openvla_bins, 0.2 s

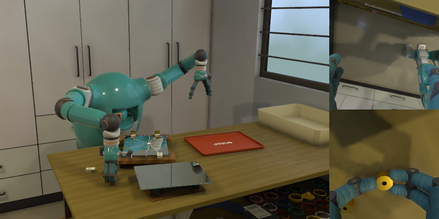R -204 276 1426, -1 97 24, -10 24 -97, 15, tips 0 -18 130, 12 15 131, -12 14 131. L 210 -87 2166, 0 96 26, -79 16 -59, 126, tips 0 75 145, 12 -74 147, -12 -74 147. Base. Camera 640, 0 -97 -26

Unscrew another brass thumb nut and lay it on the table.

128 133 129 129 129 129 1 128 125 128 128 131 129 128 130 129 128 128 128 128 128 128 255 128 128 128 128 128 128 128 128 128 128 128 128
